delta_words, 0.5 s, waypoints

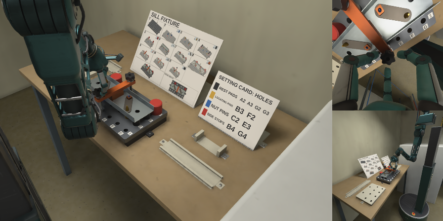R -244 618 838, 0 100 -1, -38 -1 -93, 50, tips 0 -33 153, 30 17 152, -29 17 152. Base. Camera 776, 1 66 76, 100 -1 0

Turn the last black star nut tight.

R down 13 cw 18 close 5t500502500i498498500m502499500 B500500500
